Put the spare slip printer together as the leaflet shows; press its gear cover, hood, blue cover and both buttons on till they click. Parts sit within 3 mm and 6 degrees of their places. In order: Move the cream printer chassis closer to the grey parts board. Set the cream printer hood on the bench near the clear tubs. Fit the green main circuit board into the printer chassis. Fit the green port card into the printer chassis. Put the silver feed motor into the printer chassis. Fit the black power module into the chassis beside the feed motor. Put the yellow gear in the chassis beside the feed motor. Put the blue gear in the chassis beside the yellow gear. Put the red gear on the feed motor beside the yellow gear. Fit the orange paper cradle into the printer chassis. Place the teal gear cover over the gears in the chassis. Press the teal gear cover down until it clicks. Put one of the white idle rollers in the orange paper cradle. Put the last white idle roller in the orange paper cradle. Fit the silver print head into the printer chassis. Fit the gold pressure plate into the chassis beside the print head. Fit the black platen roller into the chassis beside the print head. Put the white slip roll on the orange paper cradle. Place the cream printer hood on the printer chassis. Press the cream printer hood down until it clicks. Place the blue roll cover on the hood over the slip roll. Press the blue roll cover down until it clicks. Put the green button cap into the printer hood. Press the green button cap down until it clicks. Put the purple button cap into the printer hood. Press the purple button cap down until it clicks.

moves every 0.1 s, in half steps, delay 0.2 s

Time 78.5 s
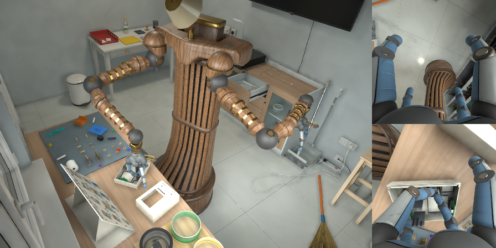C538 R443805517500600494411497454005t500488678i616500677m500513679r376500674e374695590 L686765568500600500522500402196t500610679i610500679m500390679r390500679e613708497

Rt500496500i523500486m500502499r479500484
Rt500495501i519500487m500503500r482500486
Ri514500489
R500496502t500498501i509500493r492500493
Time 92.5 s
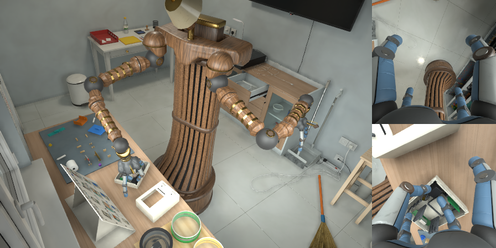C538 R439803507518598504406516529029t500476678i616500676m500524678r384500677e376693587 L686765568500600500522500402196t500610679i610500679m500390679r390500679e613708497

R426464538499482504500t500500501i525500483m500499499e464468541
R402474550499476504500t500504498i511500492m500494497r488500492e456474554
R391484557499474506500t500501500i505500496m499500500r495500496e455478562
R389490556499474506500t500503499i501500499m500497499r500500499e456482564 Le495498495
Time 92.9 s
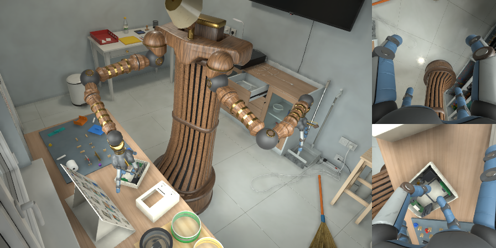C538 R426796513515599504403514518027t500476679i643500660m500523678r357500660e370687593 L686765568499600500522500402196t500610679i610500679m500390679r390500679e613708498

R387494554497474506500t500504498i494500505m500493497r503500502e460482567
R389498556497474506500t500501501i501500499m500500501r498500498e464490566
R389498556499474506500t500499501i502500498m500502501e468488566
R387500556499474506500t500502499i499500500m500498499r496500496e473488563
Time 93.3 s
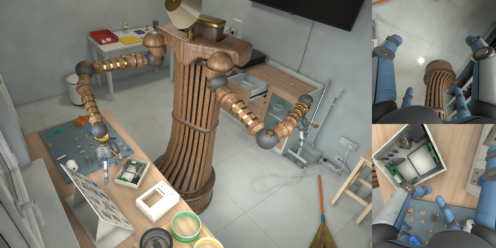C538 R401794525510599504401510498017t500481677i642500661m500517676r361500664e360682609 L686765568500600500522500402196t500610679i610500679m500390679r390500679e613708497

R387500556497474506500t500501500i502500498m500501501r495500496e474488567
R389498556495474505500t500503499i499500501m500497499r497500497e475492571
R388500558495474505500t500504498i495500504m500494497r501500500e480494570
R386500558495476505500t500498501i502500499m500502501r495500496e482496566
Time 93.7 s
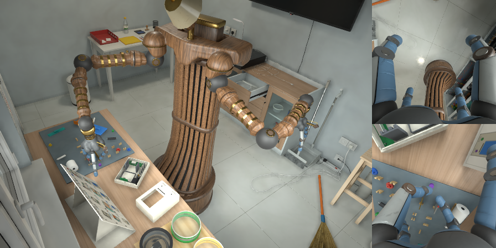C538 R376794538505600504403506477018t500481678i644500659m500519677r359500662e353679625 L686765568499600500522500402196t500610679i610500679m500390679r390500679e613708497

R387498556497476506500m500504503r495500496e486500565
R387498556497478506500r495500495e487500559
R391502557498486502500r495500496e492508555
R387496556e494504544
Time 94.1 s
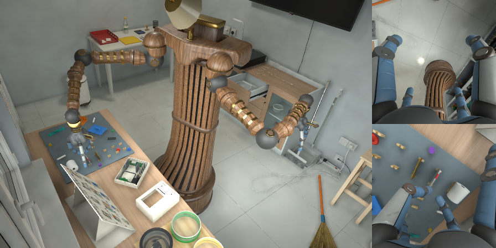C538 R350795550501600501409502458020t500480678i646500658m500519678r357500661e348678642 L686766568499600500522500402196t500610679i610500679m500390679r390500679e613708497

R386502558e496512542
R385496554e497514534
R389504556e496522526
R389502556e499520518
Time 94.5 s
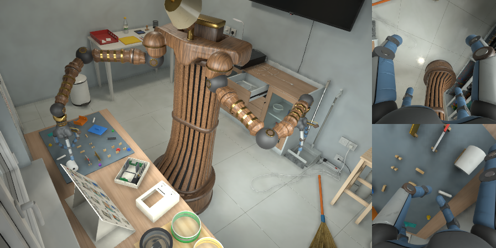C538 R322794564502600500411501454021t500479679i645500659m500521679r354500657e347681656 L686765568499600500522500402196t500610679i610500679m500390679r390500679e613708497

R389508556e501526510
R391514555e501528496
R402524548
R417534540
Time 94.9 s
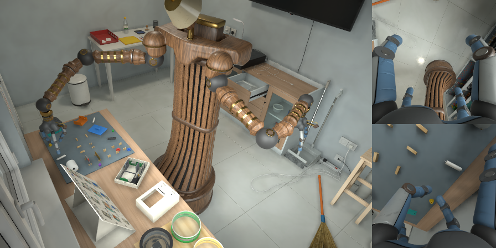C538 R300796575502600500411502455021t500479679i645500659m500521679r354500657e347685659 L686765568500600500522500402196t500610679i610500679m500390679r390500679e613708497

R450538525
R480534509
R498520502
hold
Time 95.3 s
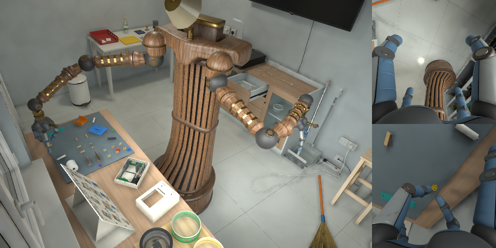C538 R284803583502600500411502455021t500480679i645500659m500521679r354500657e347694656 L686765568500600500522500402196t500610679i610500679m500390679r390500679e613708497

hold
hold
hold
hold
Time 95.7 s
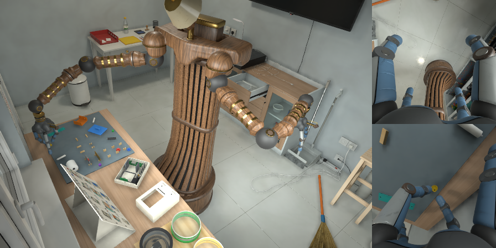C538 R284805583501600500411501455021t500479679i645500659m500521679r354500657e348695656 L686765568500600500522500402196t500610679i610500679m500390679r390500679e613708497

R502500500
hold
R502500500
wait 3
R510486497t500499500m500501500
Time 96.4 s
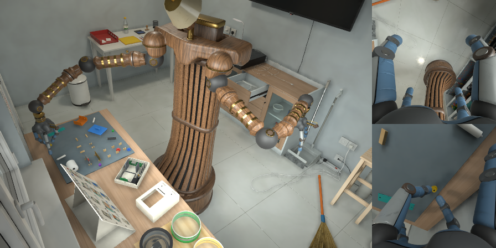C538 R285805582501600500411501455021t500479679i645500659m500521679r354500657e348696655 L686765568500600500522500402196t500610679i610500679m500390679r390500679e613708497

R526474490500498500500e497474504
R552470475500496502500e497466510
R578474461498494502500e497468510
R598480452498492500500e498468500
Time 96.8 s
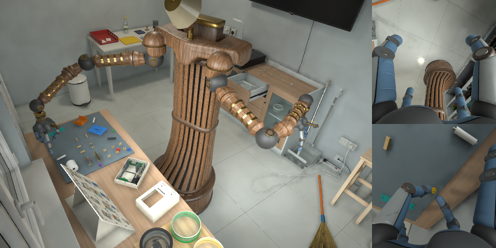C538 R288802580500600500411501454023t500479679i645500659m500521679r354500657e347693657 L686765568500600500522500402196t500610679i610500679m500390679r390500679e613708497

R607484449498492500500e499474494
R609490447498492500500e500482486
R607492447498492498500e502486474 Le496498497
R609496447498492498500e501488466
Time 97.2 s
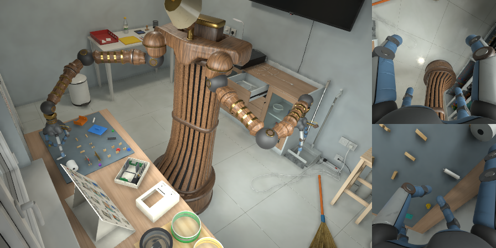C538 R310798569499600499414498449023t500479679i645500659m500521679r354500657e347685658 L686765568500600500522500402196t500610679i610500679m500390679r390500679e613708497

R611500447498490498500e503496464
R607496447498490500500e504496458
R607498445498492500500e505500452
R609498447498492500500e508500445 Le496506499
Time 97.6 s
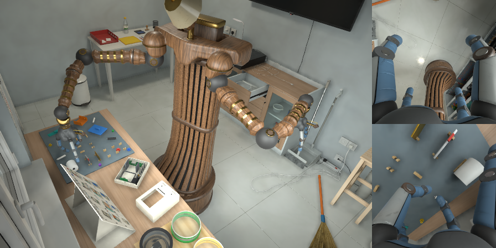C538 R335797556499600498418498443023t500479679i645500659m500521679r354500657e347681652 L686765568500600500522500402196t500610679i610500679m500390679r390500679e613708497

R609500447498492498500e511498441
R609500447498492498500e511506437
R607498447498492500500e515508438
R607498447498490500500e518508432
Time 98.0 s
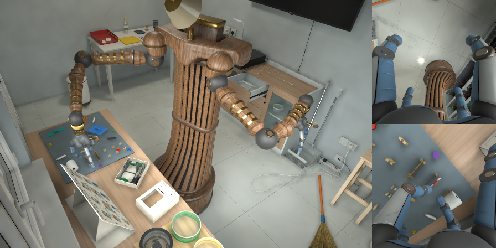C538 R359797544499600497421497438023t500479679i645500659m500521679r354500657e349680640 L686765568500600500522500402196t500610679i610500679m500390679r390500679e613709497

R608500449498490500500e523510429
R609498447498492500500e527506425
R607500449498492500500e531510424
R607498447496492499500e536510422
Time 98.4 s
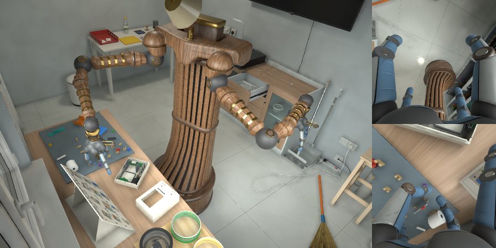C538 R383797531499600496426496433023t500479679i645500659m500521679r354500657e353681625 L686765568500600500522500402196t500610679i610500679m500390679r390500679e613708497

R607498447496492499500e540512423
R607498449498492500500e546514420
R608498449498492500500e550518422
R609498447498490500500e556518421
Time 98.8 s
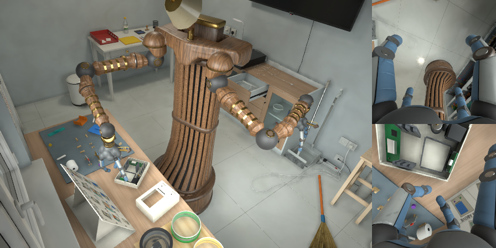C538 R407797518499600494430495429023t500479679i645500659m500521679r354500657e360683607 L686765568500600500522500402196t500610679i610500679m500390679r390500679e613709497

R605500449498490500500e560516424
R596502453496492499500e558516432
R582504462496494499500e555514441
R552514477
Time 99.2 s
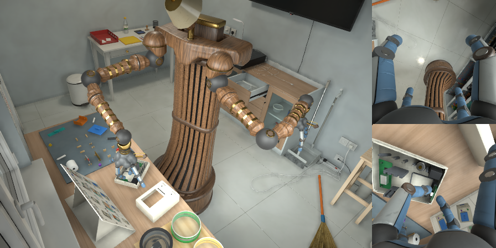C538 R434798504499600493436494424023t500479679i645500659m500521679r354500657e376687586 L686765568500600500522500402196t500610679i610500679m500390679r390500679e613708497

R524520489498498498500
R506514499
hold
hold
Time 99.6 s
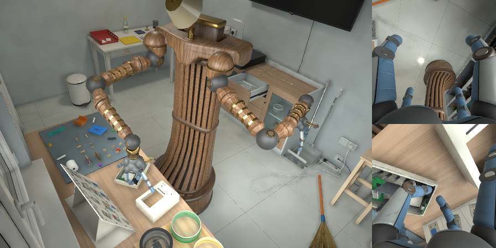C538 R442801501500600493437494422023t500479679i645500659m500521679r354500657e381690581 L686765568500600500522500402196t500610679i610500679m500390679r390500679e613708497

hold
hold
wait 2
R497498504
hold
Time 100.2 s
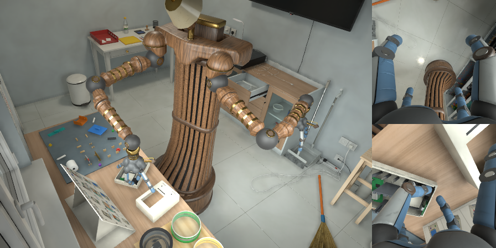C538 R441801501500600493437494422023t500479679i645500659m500521679r354500657e381690581 L686765568500600500522500402196t500610679i610500679m500390679r390500679e613708498

hold
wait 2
R502502502500498500500
R504504503
R501506504
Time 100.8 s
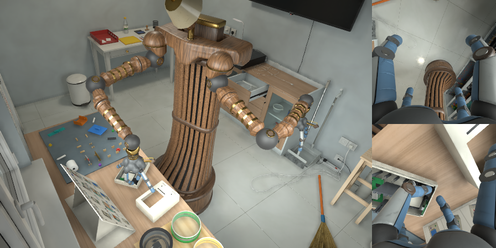C538 R441801501500600493437494422023t500479679i645500659m500521679r354500657e381690581 L686765568500600500522500402196t500610679i610500679m500390679r390500679e613708498

R499508504
R500508502
R498506502
R495504503
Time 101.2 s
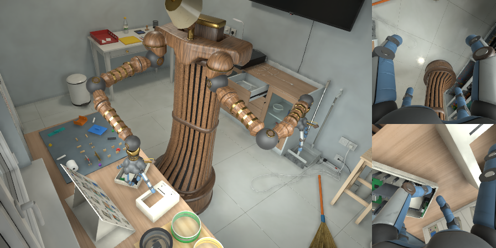C538 R442803501500600493438494422023t500479679i645500659m500521679r354500657e381692581 L686765568500600500522500402196t500610679i610500679m500390679r390500679e613708497

R493502505
R491500507
R491498505
R495498503
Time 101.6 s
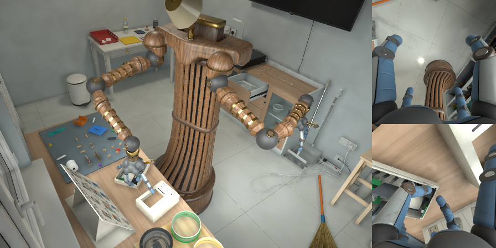C538 R441804501500600493438494422023t500479678i645500659m500521679r354500657e381692582 L686765568500600500522500402196t500610679i610500679m500390679r390500679e613708497

Rt500499501
hold
hold
R500492502
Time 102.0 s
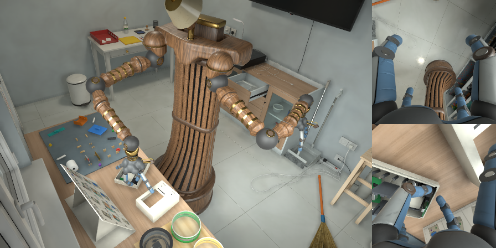C538 R440804501500600493438494422023t500479679i645500659m500521679r354500657e380692582 L686765568500600500522500402196t500610679i610500679m500390679r390500679e613708498

R500484502e505486493
R493484505e500488498
R489488506e495492503
R491496505e498498502
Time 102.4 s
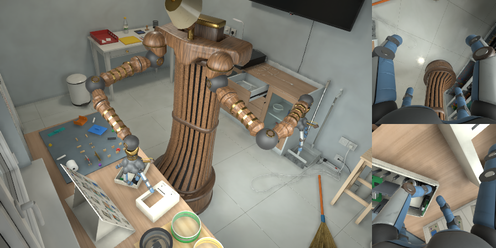C538 R440802501500600493438494422024t500478679i645500659m500521679r354500657e380691582 L686765568500600500522500402196t500610679i610500679m500390679r390500679e613708497

R497498504e502502498
Re502502498
hold
hold
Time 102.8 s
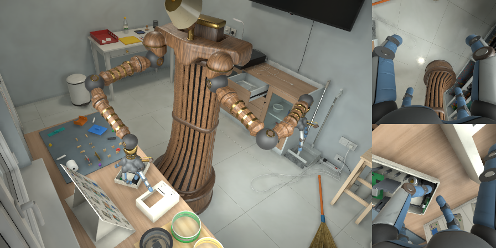C538 R438801502500600493438494422024t500478679i645500659m500521679r354500657e379689583 L686765568500600500522500402196t500610679i610500679m500390679r390500679e613708497

R500502502
R500508502
R500510502
R500510502
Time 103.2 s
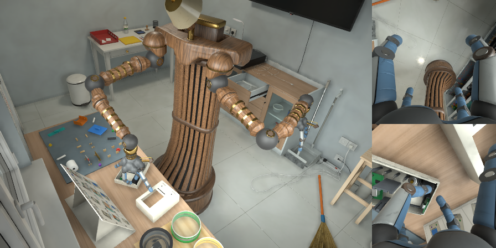C538 R438802502500600493438494422024t500478679i645500659m500521679r354500657e379690583 L686765568500600500522500402196t500610679i610500679m500390679r390500679e613708497

R500514502
R500498502
hold
R498500500
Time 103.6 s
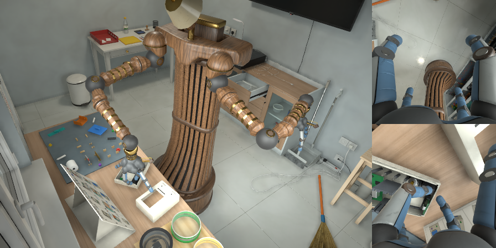C538 R439803502501600493438495422021t500480678i645500659m500521679r354500657e379691583 L686765568499600500522500402196t500610679i610500679m500390679r390500679e613708497

Rt500499500
hold
Rt500499500
R500498502
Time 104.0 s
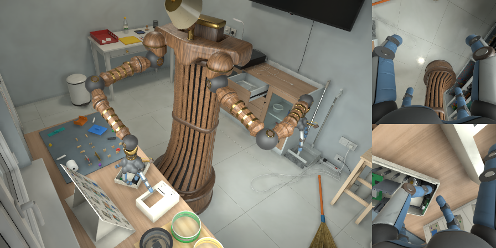C538 R439802502500600493438495422023t500479679i645500659m500521679r354500657e379691583 L686765568500600500522500402196t500610679i610500679m500390679r390500679e613709497

R499488504
R499478504500496500500
R499478506498482502500
R501482508493464503500t500498500m500503500e495482503
R499486510490444503500t500496500m500505500e488482510
